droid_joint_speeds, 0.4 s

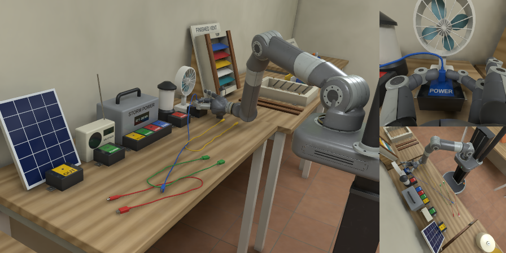R joints 24 71 -15 90 121 94 -96, 779 -317 69, 100 3 -5, 3 -100 0, 14, tips 0 -21 157, 30 106 171, 0 16 161, -30 103 173. Torso joints 795. Base. Camera -93 1257 646, 46 -81 -37, -85 -52 9

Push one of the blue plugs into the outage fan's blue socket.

[0.01, -0.15, -0.05, 0.27, -0.12, 0.12, -0.07, 0.85, 0.000, -0.004, 0.000, 0.000, 0.034, -0.027, 0.000, 0.014, -0.002, 0.000, 0.034, -0.027, 0.001, 0.000, 0.000, 0.000]
